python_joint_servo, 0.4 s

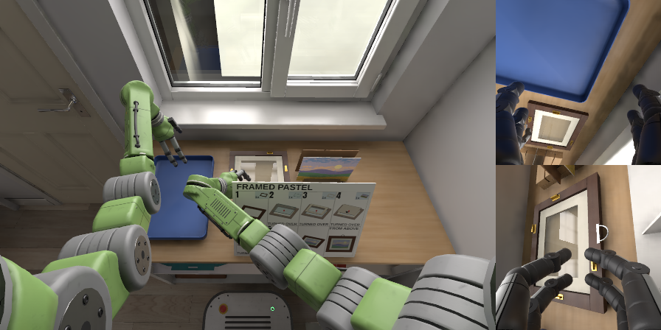R joints -45 12 36 30 -14 -100 -87, 536 15 76, 48 -51 -72, -84 -1 -55, 15, tips 18 -15 146, 18 15 146, -18 16 147, -18 -16 146. L joints 12 36 17 49 56 -124 -131, 644 267 170, 6 -20 -98, 96 27 0, 126, tips 18 74 147, 18 -74 147, -18 -74 147, -18 74 147. Torso joints 817. Base. Head 0 56. Camera 105 2 851, 55 0 -83, 0 -100 0
right.servo_j([-0.792, 0.212, 0.635, 0.519, -0.240, -1.747, -1.524])
right.gripper.move(0.015)
right.move_thumb(0.018, -0.015, 0.146)
right.move_index(0.018, 0.015, 0.146)
right.move_middle(-0.018, 0.016, 0.147)
right.move_ring(-0.018, -0.016, 0.146)
left.servo_j([0.214, 0.620, 0.298, 0.851, 0.974, -2.173, -2.280])
left.gripper.move(0.126)
left.move_thumb(0.018, 0.074, 0.147)
left.move_index(0.018, -0.074, 0.147)
left.move_middle(-0.018, -0.074, 0.147)
left.move_ring(-0.018, 0.074, 0.147)
torso.move(0.817)
base.move(0.000, 0.000, 0.000)
head.move(0.000, 0.980)

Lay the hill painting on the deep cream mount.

right.servo_j([-0.664, 0.258, 0.776, 0.500, -0.024, -1.938, -1.732])
right.move_index(0.018, 0.016, 0.146)
right.move_middle(-0.018, 0.015, 0.146)
left.servo_j([0.213, 0.618, 0.300, 0.852, 0.975, -2.174, -2.278])
